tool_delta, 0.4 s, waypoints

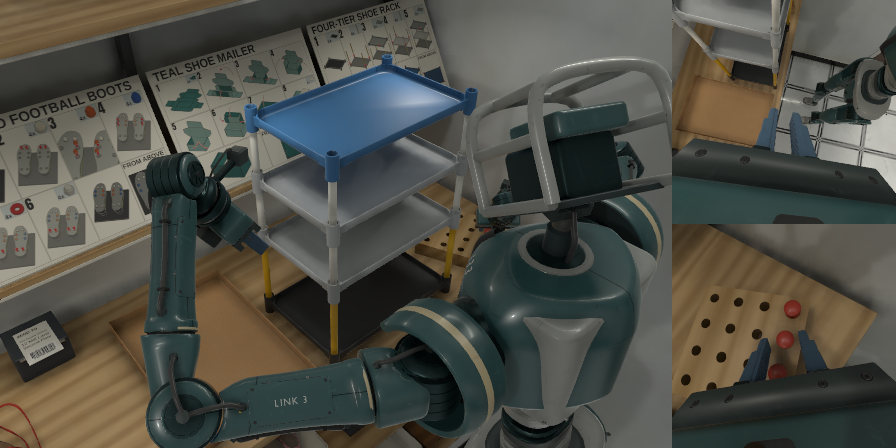R 427 1053 1384, 4 79 62, 100 -1 -6, 40. L -134 613 771, 39 83 39, 66 4 -75, 18. Base. Camera 1127, 0 60 80, 100 1 0

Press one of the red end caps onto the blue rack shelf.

R500501524500501500500 L500500500 B500500500
